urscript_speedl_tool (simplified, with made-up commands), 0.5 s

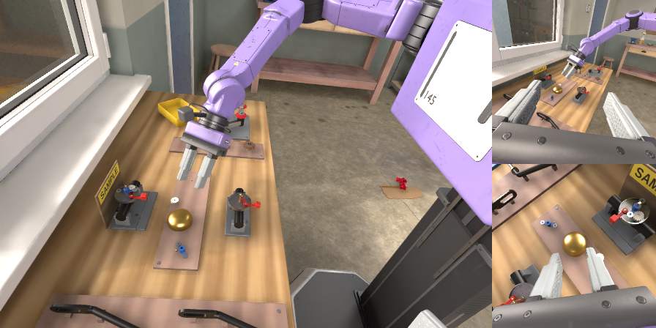R -78 427 458, -28 80 -53, -88 1 48, 38. L 140 243 71, -43 11 90, 90 5 43, 94. Camera 1272, 7 63 78, 99 -11 0

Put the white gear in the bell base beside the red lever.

right: speedl(in_tool([-0.029, 0.060, 0.080, -0.21, 0.04, 0.26]), a=5)
right: rq_move(153)
left: speedl(in_tool([0.000, 0.000, 0.000, 0.00, 0.00, 0.00]), a=5)
left: rq_move(0)
